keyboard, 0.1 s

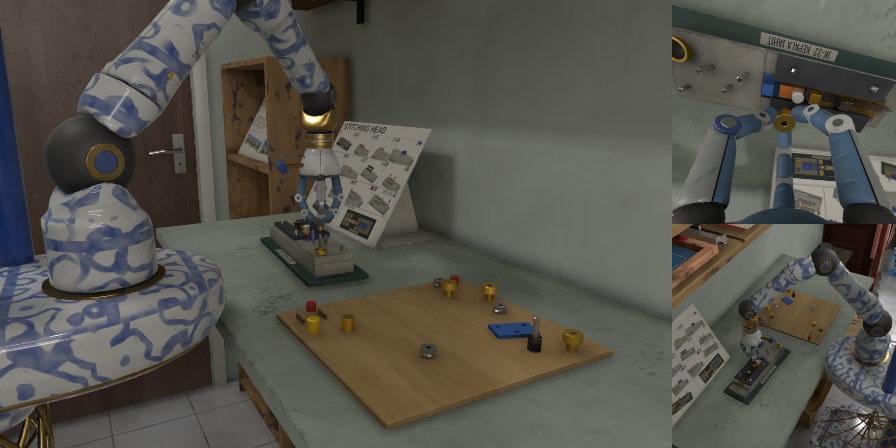R -36 261 1114, 0 100 -1, -8 1 100, 19, tips 0 -17 147, 16 9 147, -15 9 146. Base. Camera 351, 0 24 97, 100 1 0

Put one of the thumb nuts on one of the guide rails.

> e12 x15
